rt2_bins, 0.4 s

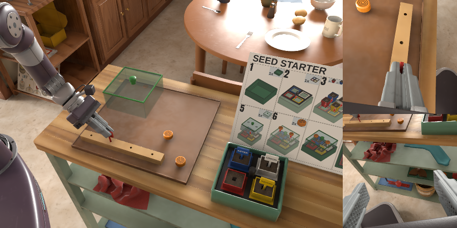R 289 -216 1024, 33 80 -50, 92 -40 -4, 94. L 315 375 917, 50 -52 -70, -72 -70 0, 4. Base. Camera 284 -286 1609, 25 66 -71, 92 -39 -4

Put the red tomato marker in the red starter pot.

0 128 128 128 128 128 128 0 130 125 161 128 128 128 254 128 128 128
